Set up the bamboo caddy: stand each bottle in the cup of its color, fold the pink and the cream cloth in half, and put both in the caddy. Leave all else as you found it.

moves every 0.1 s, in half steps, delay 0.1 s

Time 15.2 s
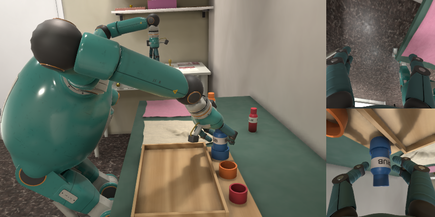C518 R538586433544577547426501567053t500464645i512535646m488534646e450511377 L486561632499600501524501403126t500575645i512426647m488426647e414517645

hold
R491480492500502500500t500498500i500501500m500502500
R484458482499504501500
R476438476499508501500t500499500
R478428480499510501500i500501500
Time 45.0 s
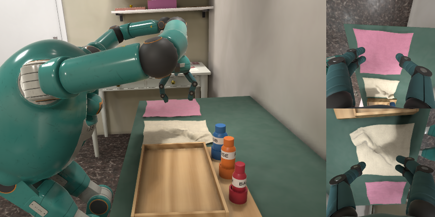C518 R509568481499600500400499500067t500458646i512542647m488541646e495523409 L502567585500600500600500500069t500544646i512457647m488457647e436518621

R521544546499500507500t500504500i500497500m500497500
R527558562499500510500t500501500i500499500m500499500
R527566571501500511500
R529570572501500511500t500499500
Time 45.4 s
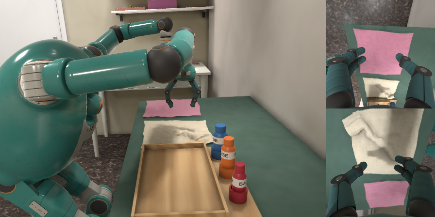C518 R514579494491600499400491500063t500460646i512540647m488540646e498530422 L502567585500600500600500500069t500544646i512457647m488457647e437518621

R526568564502500510500
R522566553502500507500
R516562533
R506554517501500501500
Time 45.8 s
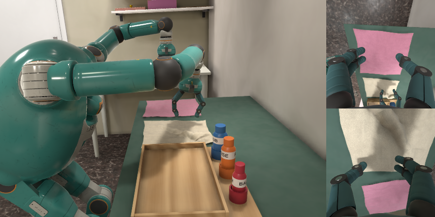C518 R519595506485599500401485500064t500459646i512540647m488540646e498539436 L502567586500600500600500499069t500544646i512457647m488457647e437518621

R502544504
R500536500
R500524500
R497516500
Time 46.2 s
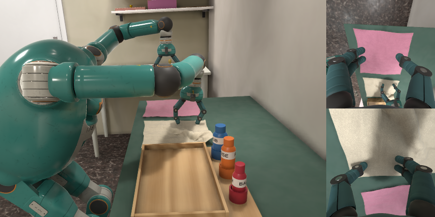C518 R519600506486599501401486501061t500461645i512540647m488540646e498542436 L502566585500600500600500499069t500544646i512457647m488457647e437518621

R496510499499498504500t500497501
R497506500t500496501
R497504500
R497504500t500496501
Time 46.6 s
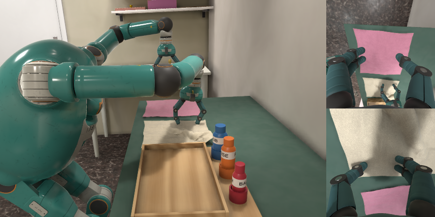C518 R519599506486599500401486500063t500460645i512540647m488540646e498542436 L502567585500600500600500500069t500544646i512457647m488457647e437518621

Rt500496501
hold
Rt500496501
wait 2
R502504510
R507504522t500496500
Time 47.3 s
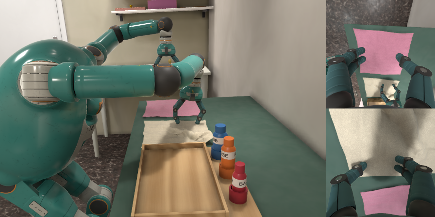C518 R519599506485599500401485500063t500460646i512540647m488540646e498542437 L502567585500600500600500500069t500544646i512457647m488457647e437518621

R509502535t500495500
R509502541
R509502538
R506502529
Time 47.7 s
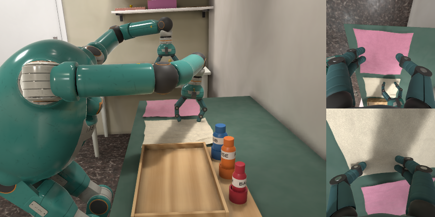C518 R521599514485599500401485500065t500458645i512540647m488540646e496542446 L502567585500600500600500500069t500544646i512457647m488457647e437518621

R504502517
hold
R500502503t500498501
hold
Rt500496500i500503500m500503500
R497486506500500500500t500495500 L503508503
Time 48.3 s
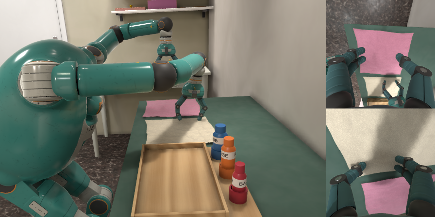C518 R521599515485599500401485500065t500457646i512540647m488540646e496542449 L502567585500600500600500499069t500544646i512457647m488457647e437518621

R496464510501500499500 L504518504
R488442519501500496500t500499500 L506532505500502500500
R477430531500500492500t500502500 L509542505
R461442551499502489500 L510548507500502500500
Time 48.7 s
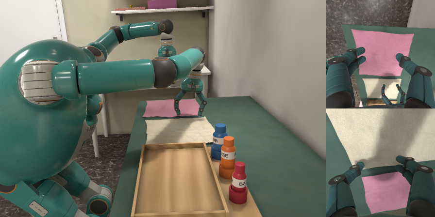C518 R519588520489599500401489501071t500454646i512543647m488542646e495536451 L503573586500600500600500499069t500544646i512457647m488457647e437519621

R448464569499502489500e483468549 L512550508
R444484573499502489500 L510546507500502500500
R447496568499502489500 L509538505
R460508550501502493500 L506528503
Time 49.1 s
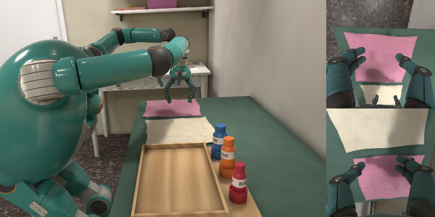C518 R508583534497600499400497502070t500455646i512543647m488542646e491531462 L505583588499600500600501497069t500544646i512457647m488457647e439522621

R475514531501500496500 L506520503
R491512513
R496504504501500499500 L500502500
R500500500
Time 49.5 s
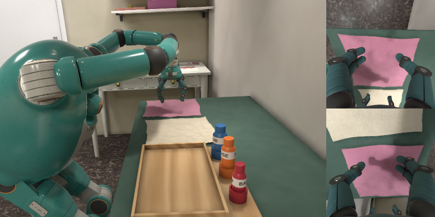C518 R504586539499600500400499502070t500455646i512543647m488542646e489532465 L506585588500600500600500497069t500544646i512457647m488457647e439523621

hold
hold
R500508500 L501508499
R499526499 L501528499500502500500
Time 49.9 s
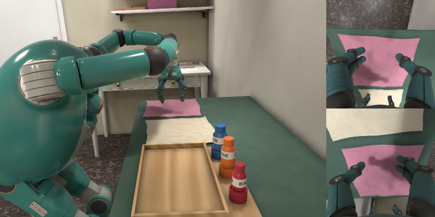C518 R504586539500600500400500503070t500455646i512543647m488542646e489533465 L506586588500600500600500497069t500544646i512457647m488457647e439523621

R499546499500502500500 L501546499
R499560499 L503560500
R497560500 L503558500
R499550499 L500540500
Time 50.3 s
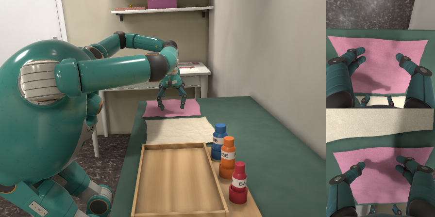C518 R504597538500600500400500504070t500455646i512543647m488542646e490539464 L506597588499600500600501496069t500544646i512457647m488457647e441527621

R499534499 L500516500
R500518500 L500504500
L500504500
R500508500 L500506500
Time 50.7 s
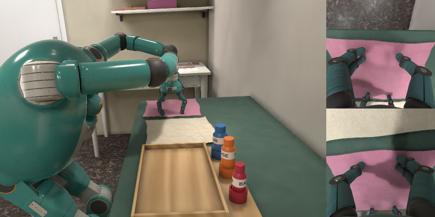C518 R504601538499600501400499504070t500455646i512543646m488542646e490542464 L506600588500600500600500496069t500544646i512457647m488457647e441527621

R500506500t500501500m500501501 L500508500
L500506500
L500504500
Rm500502501
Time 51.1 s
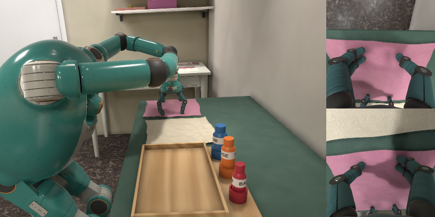C518 R504601538499600501400499503070t500456646i512543646m488542647e490542464 L506601588500600500600500496069t500544646i512457647m488457647e441528621

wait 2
R499506501499500499500i500500501 L501502501
R499504501m500502500 L501504501
L500506500
L500506500
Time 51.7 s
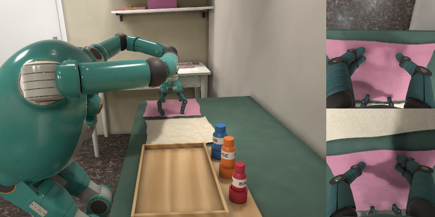C518 R504601538499600500400499503070t500456646i512543647m488543647e490541464 L506601588500600500600500496069t500544646i512457647m488457647e441528621

hold
Rm500502500 L500506500
Ri500501500
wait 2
Rt500506500i500494500m500494500 Lt500493500i500507500m500507500
Rt500512500i500488500m500488500 Lt500488500i500512500m500512500
R500506503t500512500i500488500m500488500 L501506499t500488500i500512500
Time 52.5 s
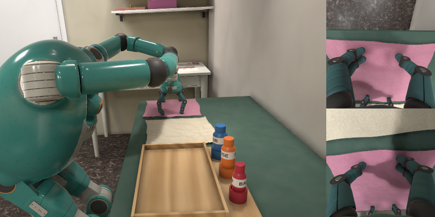C518 R503601539499600500400499503063t500460646i512540647m488541647e490541465 L506602588499600500600501496062t500539646i512459647m488460647e441528621

Rt500512500i500488500m500488500 Lt500488500i500512500m500512500
R504506501t500513500i500488500m500488500 Lt500488500i500499500m500512500
Rt500513500i500488500m500488500 Lt500487500m500512500
Rt500514499i500487499m500487499 Lt500487500m500513500
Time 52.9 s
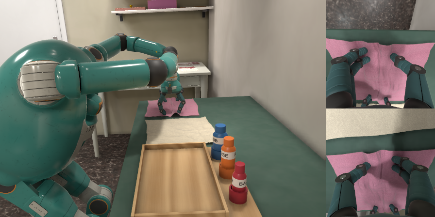C518 R504600539499600500400499503041t500471647i512530647m488530647e489541465 L506601588499600500600501496044t500527646i512462647m488469647e442528621

Rt500500499i500487500m500487500 L501508499t500486499m500501499
R500506500i500487500m500487500 Lt500495498i500505499m500506498
Ri500494500m500488500 Lt500491496i500512499m500512497
Rt500510498i500497498m500498498 L501506499t500488494i500517498m500517496
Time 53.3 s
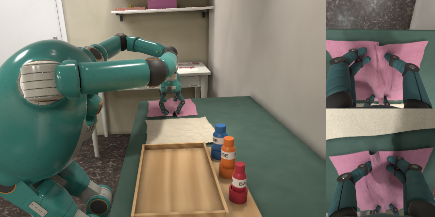C518 R503600539499600500400499503030t500472646i512521648m488516647e489541465 L506602588499600500600501496032t500516645i512464646m488471646e442528621

R506504500t500517496i500493497m500497497
R506504500t500521494i500488495m500495496 Lt500492497i500513498m500511498
R503504500 L503506500t500495499i500510498m500507499
Rt500509497i500491497m500494498 Lt500496500i500509499
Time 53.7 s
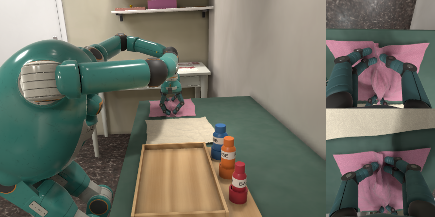C518 R504601539499600500400499504003t500492641i512512643m488511643e489542465 L506602587499600500600501496006t500504640i512475645m488487643e442528621

Rt500505499i500495499m500496499 Lt500496499i500508499m500504499
Ri500496500m500496500 Lt500496499i500508499m500504499
Rt500504500i500496500m500496500 Lt500496499i500508499m500505500
Rm500495499 Lt500496499i500507499
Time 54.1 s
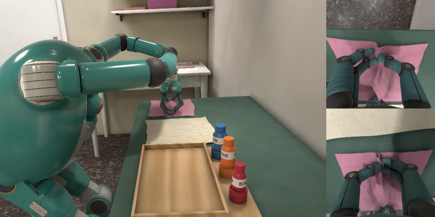C518 R504601539500600500400500503000t500494641i512509643m488509644e489542465 L506602587499600500600501496001t500502640i512479644m488489644e442528621

Rt500505498i500495499 Li500507499m500505499
Rt500504499i500496499m500496499 Lt500497500i500505500m500504499
Rt500502500i500498500m500497500 L501502499t500498500i500502500m500503499
R501500501t500501500i500499500m500498500 L501500499t500499501m500503500
R501498501 Li500500501
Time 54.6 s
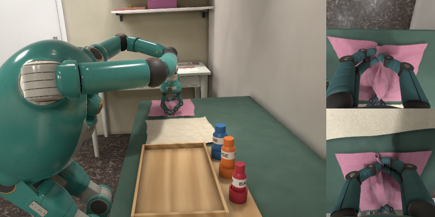C518 R504601539500600500400500503000t500494642i512509644m488508645e489541465 L506602587499600500600501496000t500502642i512483644m488489645e442528621

Rt500500501i500499500m500499500 L501500499t500500501m500503500
R499498501 L500498497
R500492503 L500492497i500501500
R501478501 L500480500t500499500
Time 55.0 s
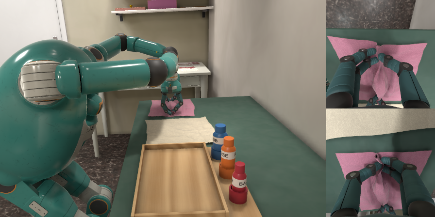C518 R504600539500600500400500503000t500494643i512509645m488508645e489541465 L506601587499600500600501496000t500503643i512482645m488489646e442528621

R501464501i500499500 L500466500500502500500
R500454500500502500500 L499454499
R499454501 L499454499
R500464503 L500464500
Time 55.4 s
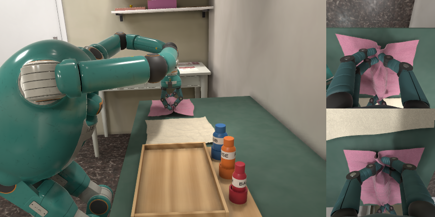C518 R504591539500600500400500504000t500494643i512509645m488508645e489536466 L506592587500600500600500495000t500503643i512483645m488489646e440525621

R500478500 L500478500
R500492500
hold
hold
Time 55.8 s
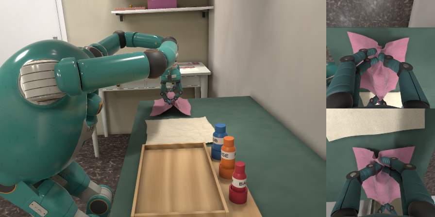C518 R504588540499600500400499504000t500494643i512509645m488508645e489535466 L506590587500600500600500495000t500502643i512483645m488489646e440525621

Rm500499500
R501498501 L501498499
R510482501500500497500 L508482500500500497500
R520460499500500494500 L518462501500500494500
R537436498501498490500 L534438501499498489500
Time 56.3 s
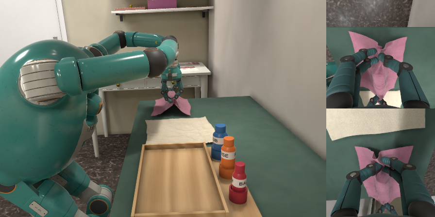C518 R507582540502600500400502504000t500494643i512509645m488508645e489532466 L509584587503600500600497496000t500502643i512483645m488489646e441524621

R554420500501498484500 L551422500499498486500
R572428501499498480500e481444521 L571426499500498479500
R588446501499496475500 L586446500499496475500
R599464501499496472500 L592466503499496472500
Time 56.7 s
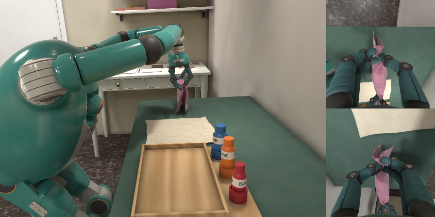C518 R521569540516599500401516502000t500494643i512509645m488508645e485522470 L523571587516599499599484498000t500503643i512483645m488489646e447527619

R598480502500496470500 L588480501500496473500
R565508503500498470500 L558508501501498472500e499504501
R524536500499498472500 L521536500501498472500e464484513
R482556499500498479500i500499500 L480554501500498476500e436472520
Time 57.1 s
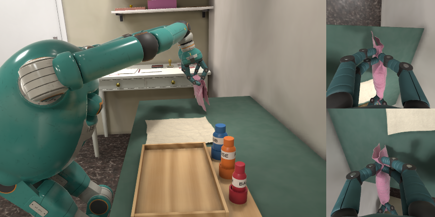C518 R536570540536593499407536500000t500494643i512509645m488508645e484523472 L536572587536593500593464500000t500503643i512483645m488489646e448528619

R452564499501498484500 L452562499499500483500
R441564500501500490500 L439562499498500490500
R435562500501500493500 L435560500500500494500
R433558499500500494500 L435558500500500494500
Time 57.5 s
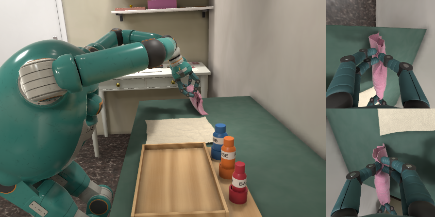C518 R524584540545589500411545500000t500494643i512508645m488508645e489528465 L525585587545589500589455500000t500503643i512483645m488489646e434519621

R433556499500500494500e503516497 L435556500500500494500
R432552500500500494500e498514509 L432552500500500494500
R432546500e496516510 L432546500500500494500
R445534501500500497500 L445534498
